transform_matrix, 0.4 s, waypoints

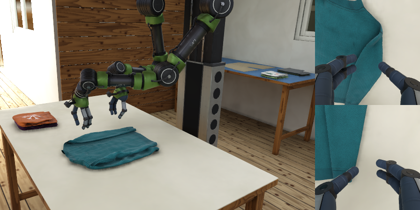R 344 -173 88, 12 -14 -98, 4 -99 15, 34, tips 0 -26 146, 12 25 147, -12 25 147. L 580 -120 101, -1 1 -100, 14 -99 -1, 42, tips 0 30 145, 12 -29 146, -12 -29 146. Base. Camera 1194 1069 609, -65 -70 -30, -74 67 3
right matrix: 0.991 0.042 0.124 0.344 0.060 -0.988 -0.144 -0.173 0.117 0.151 -0.982 0.088; gripper: 0.034; thumb: 0.000 -0.026 0.146; index: 0.012 0.025 0.147; middle: -0.012 0.025 0.147
left matrix: 0.990 0.144 -0.009 0.580 0.144 -0.990 0.006 -0.120 -0.008 -0.007 -1.000 0.101; gripper: 0.042; thumb: 0.000 0.030 0.145; index: 0.012 -0.029 0.146; middle: -0.012 -0.029 0.146
base: 0.000 0.000 0.000

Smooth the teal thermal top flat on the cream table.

right matrix: 0.989 -0.148 0.000 0.323 -0.148 -0.989 -0.001 -0.139 0.000 0.001 -1.000 0.091; thumb: 0.000 -0.027 0.145
left matrix: 0.992 0.128 0.000 0.570 0.128 -0.992 0.009 -0.166 0.001 -0.009 -1.000 0.090; gripper: 0.043; thumb: 0.000 0.031 0.145
